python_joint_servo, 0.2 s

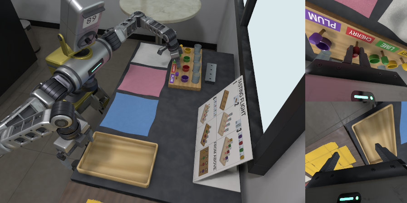R joints 146 84 -115 116 -70 115 -144, 305 -381 982, 0 0 -100, 0 100 0, 110. L joints 119 92 -116 121 75 -82 55, 385 430 843, 31 15 -94, -43 90 0, 19. Torso joints 272. Base. Camera 697 -627 1665, -28 62 -73, 90 43 1
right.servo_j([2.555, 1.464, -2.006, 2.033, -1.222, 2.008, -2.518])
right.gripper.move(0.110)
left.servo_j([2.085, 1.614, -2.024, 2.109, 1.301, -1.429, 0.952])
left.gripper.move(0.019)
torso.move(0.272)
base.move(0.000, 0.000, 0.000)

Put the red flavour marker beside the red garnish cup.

right.servo_j([2.556, 1.464, -2.005, 2.032, -1.221, 2.009, -2.518])
left.servo_j([2.086, 1.613, -2.021, 2.108, 1.306, -1.432, 0.950])
left.gripper.move(0.000)
